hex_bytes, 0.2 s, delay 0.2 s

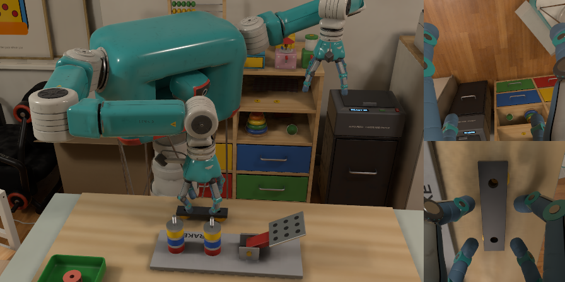R -31 629 823, -1 100 0, 78 0 63, 55, tips 0 -34 123, 34 0 123, 0 34 123, -35 0 123. L 311 502 1196, 0 100 0, -86 0 -52, 126, tips 0 73 123, 73 0 123, 0 -73 123, -73 0 123. Camera 684, -1 50 87, 100 2 0

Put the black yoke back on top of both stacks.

7FC7F9822800800800900800800800800800800800800800800800800800800800800800800000800800800800800800800800800800800800
